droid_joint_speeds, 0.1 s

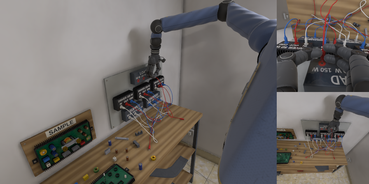R joints 119 53 -122 101 -75 11 46, 789 -439 349, 10 -1 -99, 2 100 -1, 3, tips 0 -13 159, 15 10 161, -15 14 161. Torso joints 830. Base. Camera 113 538 750, 60 -70 -40, -77 -63 -6

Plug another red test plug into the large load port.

[-0.02, -0.04, 0.00, -0.08, 0.00, 0.04, -0.09, 1.00, 0.000, 0.000, 0.000, 0.000, 0.000, 0.000, 0.000, -0.010, -0.005, 0.000, 0.000, 0.000, 0.00]
